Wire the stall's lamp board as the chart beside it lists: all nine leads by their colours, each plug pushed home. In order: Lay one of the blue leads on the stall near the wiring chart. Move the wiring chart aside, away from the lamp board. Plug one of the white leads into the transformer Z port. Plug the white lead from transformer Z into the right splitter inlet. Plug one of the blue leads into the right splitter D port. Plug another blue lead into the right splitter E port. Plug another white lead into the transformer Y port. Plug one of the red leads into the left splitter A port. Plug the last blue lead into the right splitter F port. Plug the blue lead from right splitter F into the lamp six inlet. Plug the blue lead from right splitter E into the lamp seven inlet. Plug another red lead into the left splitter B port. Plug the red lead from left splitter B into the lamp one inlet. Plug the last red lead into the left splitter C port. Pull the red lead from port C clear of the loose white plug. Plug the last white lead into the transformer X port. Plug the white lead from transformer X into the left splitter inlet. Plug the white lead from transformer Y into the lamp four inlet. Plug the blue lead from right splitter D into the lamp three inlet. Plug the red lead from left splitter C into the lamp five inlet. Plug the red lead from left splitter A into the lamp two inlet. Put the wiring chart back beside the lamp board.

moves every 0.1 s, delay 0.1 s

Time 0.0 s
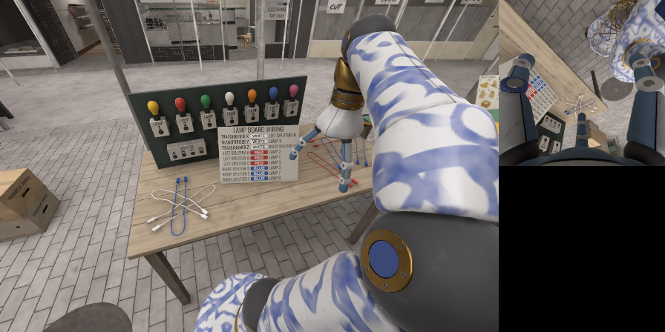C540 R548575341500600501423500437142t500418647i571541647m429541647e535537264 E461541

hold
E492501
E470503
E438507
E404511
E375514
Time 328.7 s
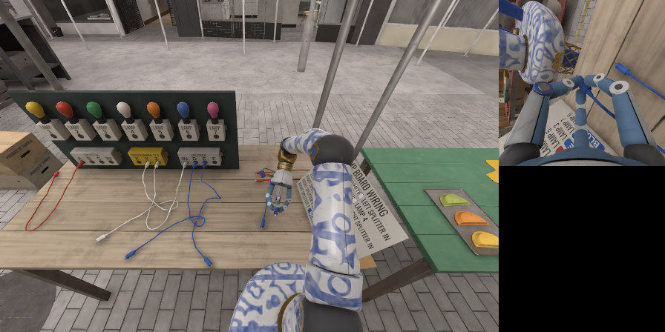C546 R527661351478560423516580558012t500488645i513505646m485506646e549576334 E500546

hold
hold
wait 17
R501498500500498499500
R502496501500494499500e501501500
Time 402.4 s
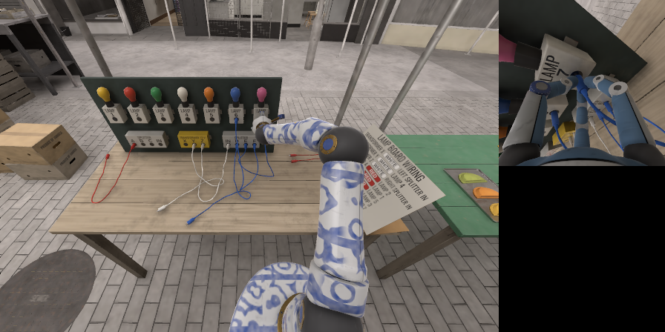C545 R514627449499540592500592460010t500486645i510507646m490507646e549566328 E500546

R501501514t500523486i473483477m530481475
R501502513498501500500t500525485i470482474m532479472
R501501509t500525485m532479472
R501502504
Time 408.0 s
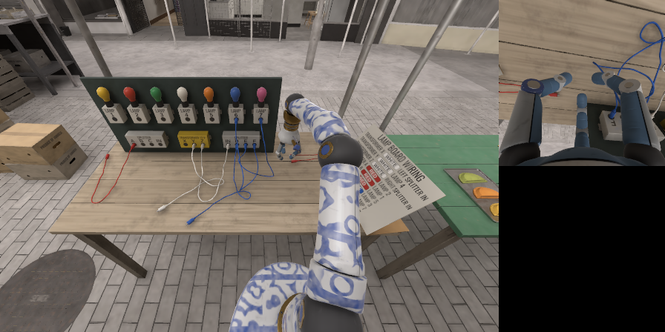C546 R542647413500600500406500534036t500474647i523513646m478513646e553576333 E500546

B509493500
B518488501
B526482501
B531478501
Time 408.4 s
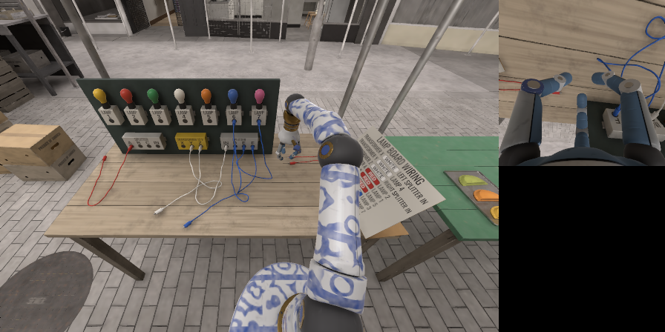C546 R543647413500600500406500534036t500474647i523513646m478513646e554576333 E500546

B535475501
B538474501
B538474501
B535475501
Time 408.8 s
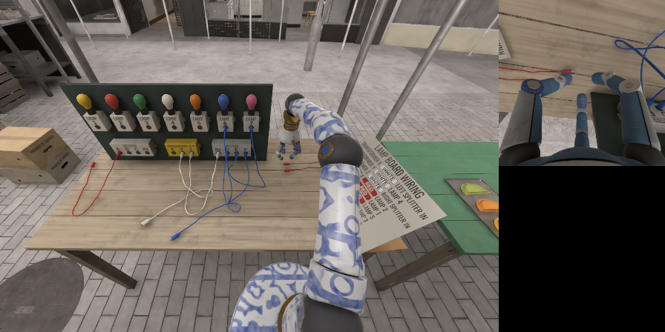C546 R543647413500600500406500534036t500474647i523513646m478513646e552576331 E500546

B531478501
B525483501
B517489500
B507494500
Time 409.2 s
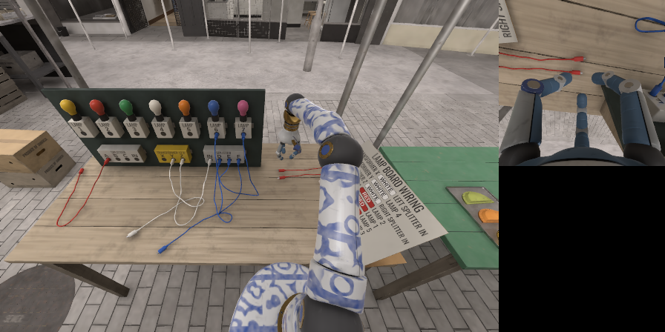C546 R542647413500600500406500534036t500474647i523513646m478513646e553576332 E500546

hold
hold
hold
hold
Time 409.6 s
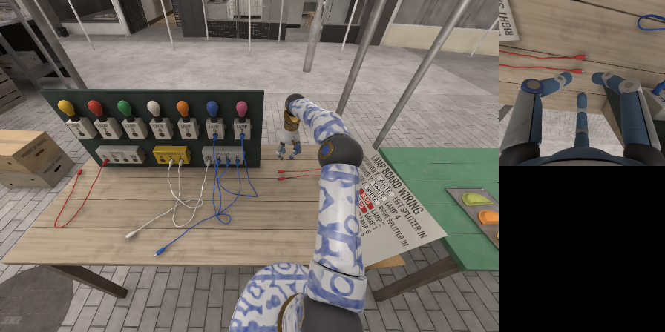C546 R543647413500600500406500534036t500474647i523513646m478513646e553576333 E500546

hold
hold
hold
R500505500
R500525501
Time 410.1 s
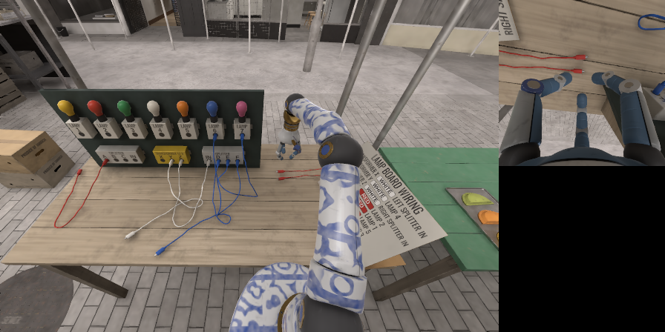C546 R542649413500600500406500534036t500474647i523513646m478513646e553576333 E500546

R500555500e498514508
R501571498e496518510
R502557495500501500500e497514507
R502528496e499506503
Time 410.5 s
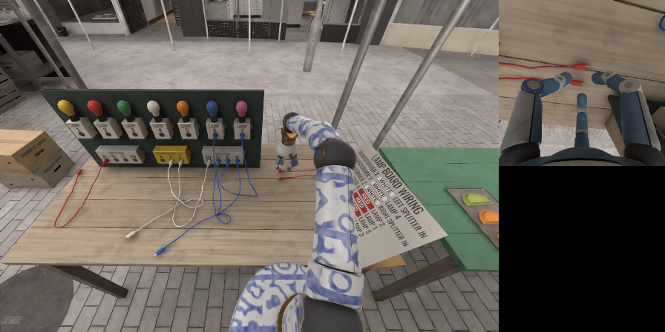C546 R543673412500600499406500535036t500474647i523513646m478513646e553582336 E500546

hold
R500500500
hold
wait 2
R500510501500499500500t500496499i504502500m496502500
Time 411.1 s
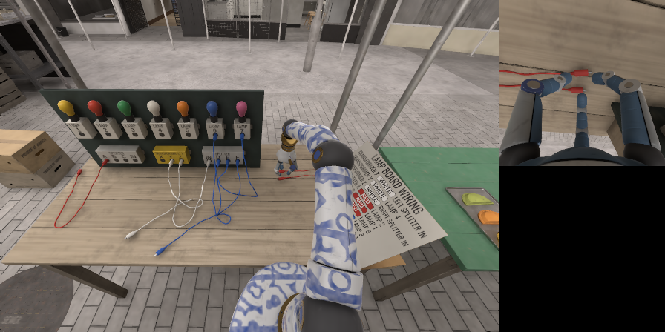C546 R543673412500600500406500535036t500474647i523513646m478513646e552583336 E500546

R499520502500498500500
R499526503500497500500
R499523502500497500500
R500515501
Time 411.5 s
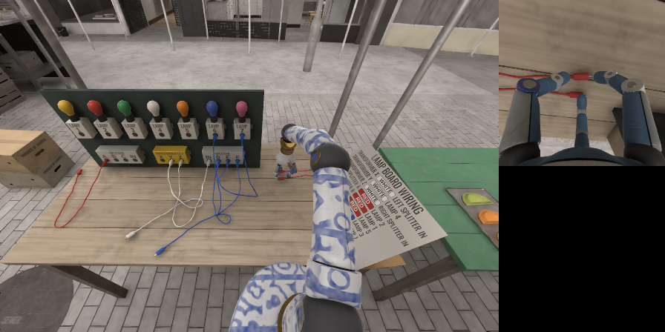C546 R543681413500600500405500532044t500470646i526515646m474515646e552589339 E500546

hold
R500500500
hold
R500501500
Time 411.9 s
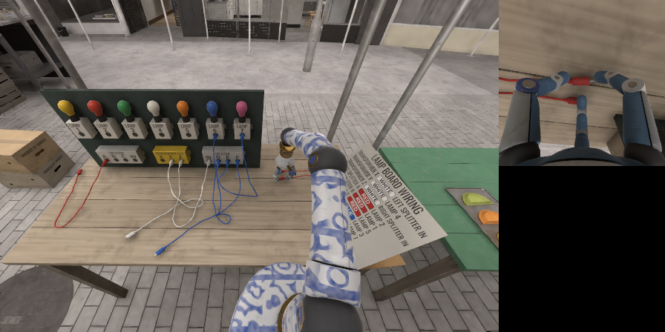C546 R543684413500600500405500531044t500470646i526515646m474515646e552590339 E500546

R500504499500499500500
R500509499500498500500
R501513499500498500500
R501514499
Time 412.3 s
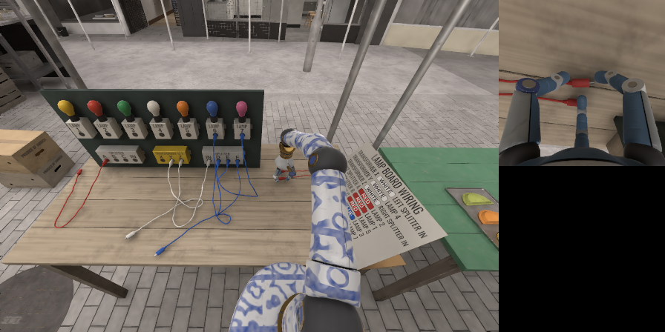C546 R543686413500600500404500529044t500470646i526515646m474515646e552591340 E500546

R500510499
hold
R500504499500500500500t500503501i496498501m503499501
hold
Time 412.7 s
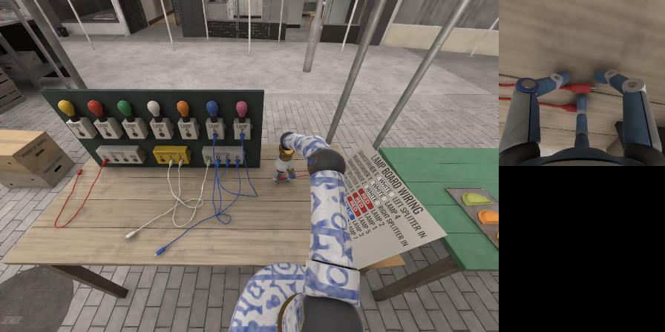C546 R543689413500600500404500529044t500470646i526515646m474515646e552592340 E500546

Rt500504501m503498501
Rt500505500i495497500m504498500
R500505500t500506500i495497500m504497500
Rt500506500i495497500m504497500
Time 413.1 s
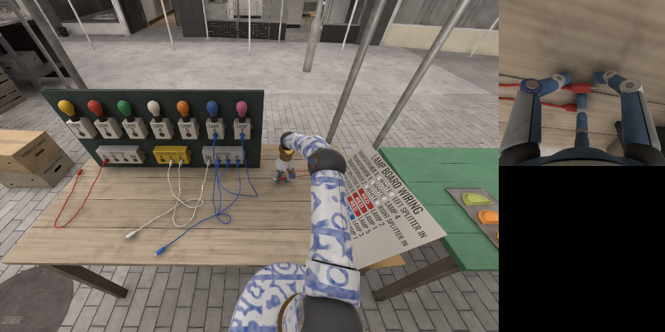C545 R543689413500600500404500529035t500474647i522513647m478513647e552592340 E500546

Rt500506500i495497500m504497500
Rt500506500i495497500m504498500
Rt500507499i495497499m505498500
Rt500507499i495497499m505498500
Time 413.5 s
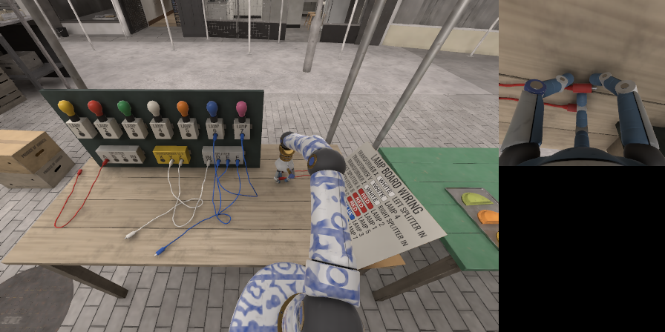C545 R543688413501600500404501529026t500478647i518511647m482510647e552592340 E500546

Rt500506500i497498500m501500500
Rt500502499i497499499m503499499
Rt500505497i494497496m507496496
Rt500506496i492496495m510494495
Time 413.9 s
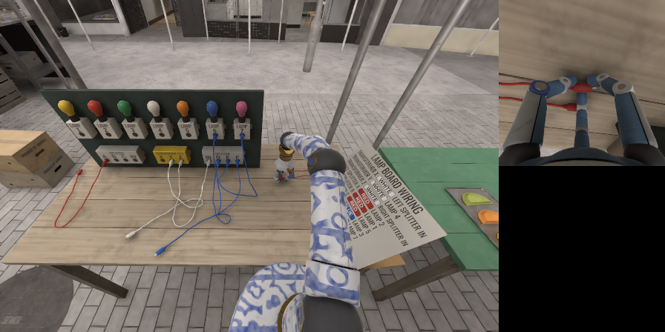C545 R543688413501600501404501529021t500482647i516509647m483510647e552592340 E500546

R499501499t500506497i493497497m509495496
R499495499i496500499
R499488499
R500483499
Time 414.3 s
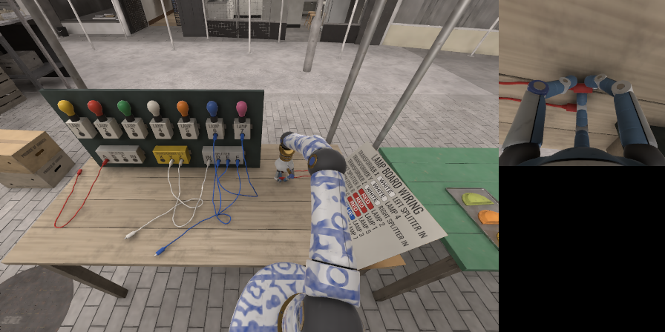C546 R543687413500600500404500529018t500483646i513506645m484510646e552590339 E500546

R500485500i496501499m509493496
R500492501
hold
hold
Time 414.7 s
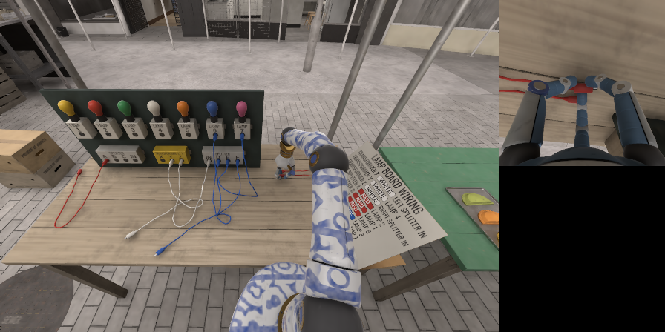C546 R543683413500600500404500529018t500483645i513507645m484510647e552588339 E500546

hold
R499499488500507500500
R498499476500515500500i496501499m508492495
R498498471500518500500
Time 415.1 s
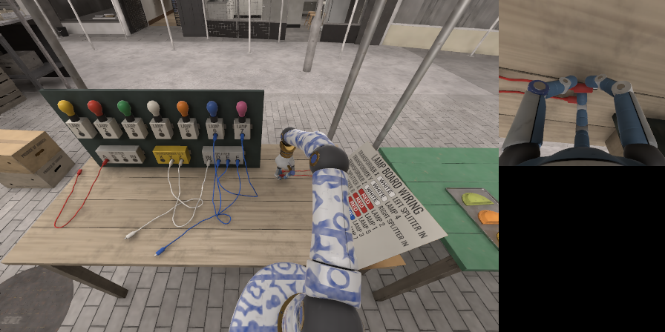C546 R543683408500600500408500538018t500483646i513507645m484509647e553583336 E500546

R499499471499518500500
R499500471499519500500
R499499470499519500500
R498499471499518500500i497502500
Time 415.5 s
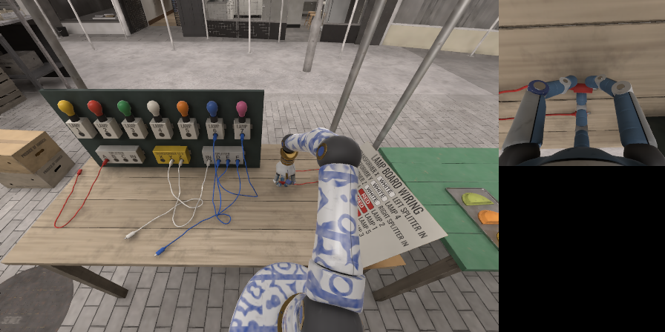C546 R542683397500600501419500559018t500483646i513507645m483509647e552572331 E500546

R498499471499518500500
R498499471499518500500
R498499471499518500500
R498499472499518499500
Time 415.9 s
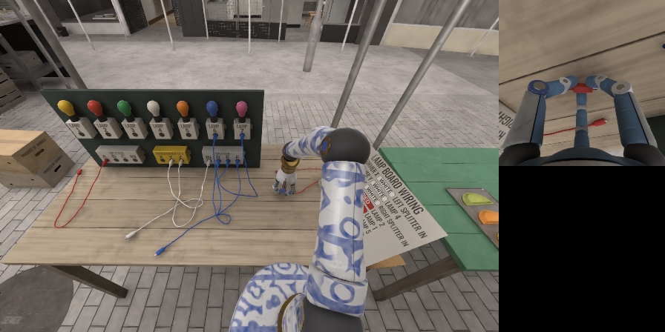C546 R541683384500600500440500580018t500483646i513508646m483509647e550564326 E500546

R498499472499519499500
R499499471500519500500
R499500473500517500500
R500502483499511500500
